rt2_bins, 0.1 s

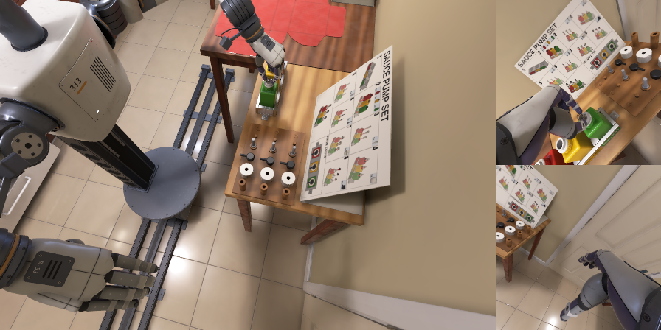R 431 -396 1194, 0 0 -100, 100 0 0, 96, tips 15 -12 123, 21 106 124, 4 106 125, -13 107 122, -28 104 102. L 570 215 1000, 3 0 -100, -96 27 -3, 5, tips 15 -33 124, 16 -61 125, 7 -44 66, -10 -41 60, -22 -40 54. Base. Camera 656 -356 1626, -12 38 -92, 97 23 -3

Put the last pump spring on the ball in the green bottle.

0 128 128 128 128 128 128 0 128 128 128 128 128 128 128 128 128 128 128 128 128 128 128 128 128 129 128 128 128 234 128 129 128 127 127 128 128 128 128 128 128 128 128 128 128 128 128 128
